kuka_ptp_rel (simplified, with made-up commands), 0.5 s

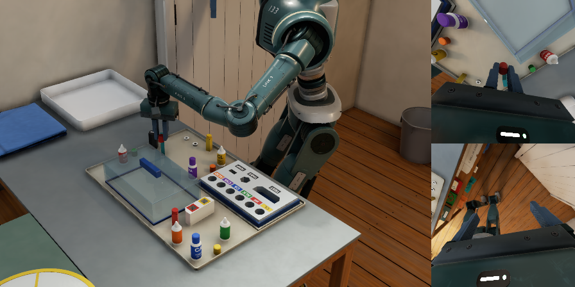R joints -7 118 27 129 123 -87 46, 306 -294 350, 0 0 -100, 0 -100 0, 110. L joints 50 42 -49 94 62 -102 113, 485 252 113, 0 -1 -100, 96 -27 0, 19. Torso joints 439. Base. Camera 353 1710 985, -2 -85 -53, -100 3 0

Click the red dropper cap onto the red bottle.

R: PTP_REL {A1 0.06, A2 -0.01, A3 0.01, A4 0.03, A5 0.02, A6 -0.03, A7 0.03}
L: PTP_REL {A1 12.33, A2 -15.01, A3 -2.56, A4 -32.69, A5 -4.90, A6 4.30, A7 -14.65}
L: GRIP(0.0)
